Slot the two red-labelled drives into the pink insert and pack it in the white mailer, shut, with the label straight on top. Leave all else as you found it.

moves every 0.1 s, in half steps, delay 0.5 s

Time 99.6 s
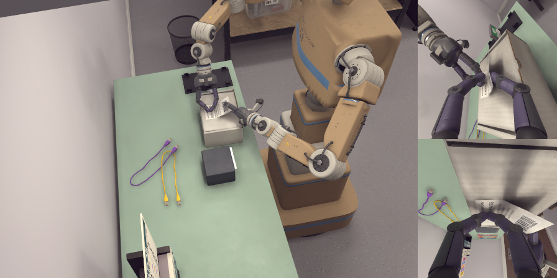C552 R482811524507582443599500513000t500493645i500504646e511738606 L501805521441532574555583508012t500515646i500486647e578771427

L505498503t500499501
L505498503
L505496503t500498500
L505496503t500498500
L505498503
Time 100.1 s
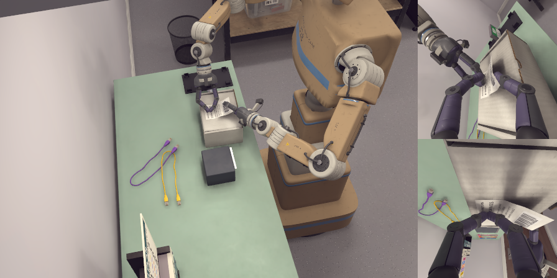C552 R482811524507582443599500513000t500493645i500504646e511738606 L501805521441532574555583508017t500519646i500485647e578771427

hold
L504498502
L506498501
L508498502
L508498502
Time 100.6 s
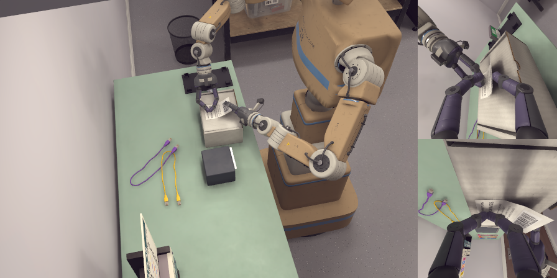C552 R482811525507582443599500513000t500493645i500504646e511738606 L502805522441532574555583508014t500516646i500485647e578771427

L507498503
L507498503
hold
hold
hold
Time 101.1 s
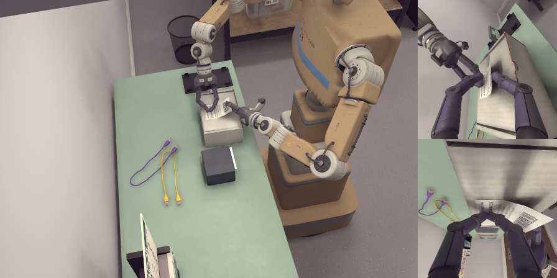C552 R482811525507582443599500513000t500493645i500504646e511738606 L503805522441532574555583508014t500516646i500485647e579771426

L521498503
L542496504t500505500i500495500
L552492493t500515500i500484500
L547488475i500485500
R507496503 L540482450
R514488504 L533476427
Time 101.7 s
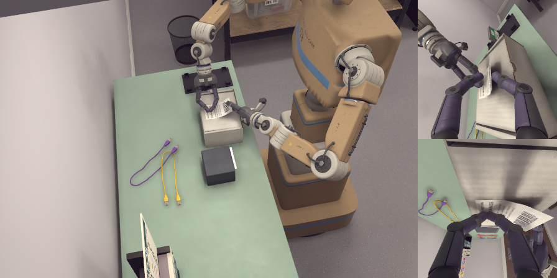C552 R482811525507582443599500513000t500493645i500504646e511738606 L504805522441532574555583508014t500516646i500485647e580771426

R530484507 L525472417
R544488509 L518470414
R546500510 L515468414
R534512507 L513470420
R520514505 L511476433
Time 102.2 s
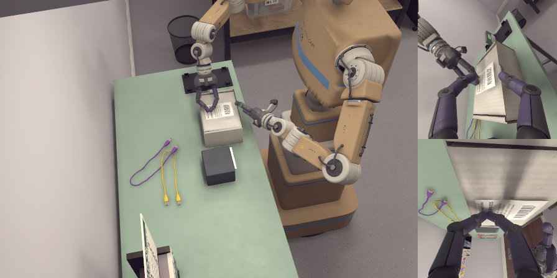C552 R482811525508582443599500513000t500493645i500504646e511738606 L515803516441532574555583508042t500530646i500471647e588768420

R507510503 L509482451
Rt500503499i500495498 L505490474
Rt500502499i500496498
Rt500505498i500491496
Rt500508496i500487493
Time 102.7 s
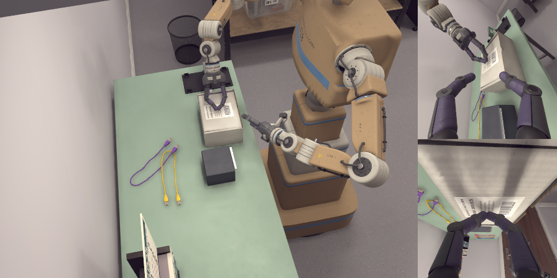C552 R491811526507582444599500513000t500493645i500504646e511741613 L521796491441532574555583507045t500531646i500469647e603747408

Rt500509497i500486494
hold
Rt500508497
Ri500486493
R507496503
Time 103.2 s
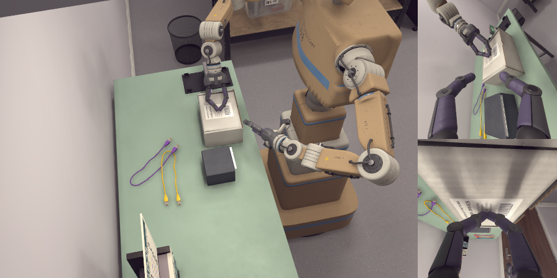C552 R491811526507582443599500513000t500493645i500504646e511741613 L521794486441532574555583508045t500531646i500469647e605745407

R514488504 L501496503
R528486506
R544488509
R544502509
R532512506
R518514504
R508510502
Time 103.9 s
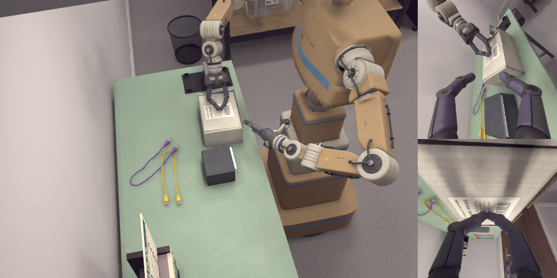C552 R494810526507582444599500513000t500493646i500504647e511741615 L521794486441532574555583508045t500531646i500469647e605745407

Rt500503499i500495498
Rt500505498i500490496
Rt500508496i500486493
hold
hold
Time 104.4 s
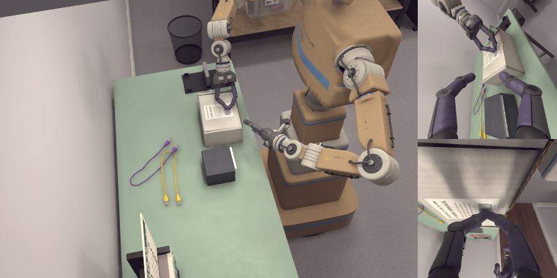C552 R501811527507582443599500513000t500493645i500504647e511743619 L521794486441532574555583508045t500531646i500469647e605745407

Rt500508497
hold
R503500503
R505482504
R506458511i500487494e494470508
R507444536t500501499i500496497
R509444566t500487500i500513500
R510448588t500481500i500525500
R510450597t500479501i500525501
R510454597t500487500
R509454595t500494500i500507500
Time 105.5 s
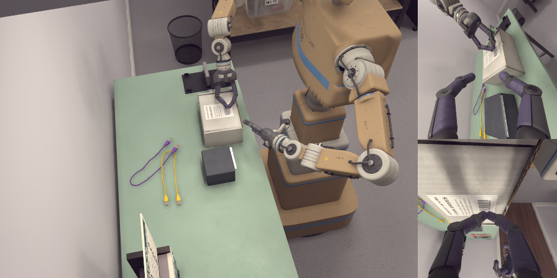C552 R501806529507582443599500513000t500493646i500504647e511739622 L521794486441532574555583508045t500531646i500469647e605745407

R509462577
R506472558
R504486530
hold
hold
